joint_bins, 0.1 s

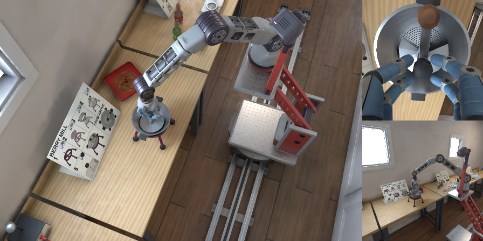R joints -48 49 78 0 53 -140, 593 504 218, 0 1 -100, -99 -14 0, 25, tips 18 -21 147, 18 20 147, -18 21 147, -18 -21 147. Torso joints 596. Base. Camera 156 1130 1703, 17 -39 -91, -94 -35 -2

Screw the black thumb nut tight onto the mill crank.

128 128 128 128 128 129 48 128 129 127 128 126 128 128 126 128 128 130 128 128 128 128 128
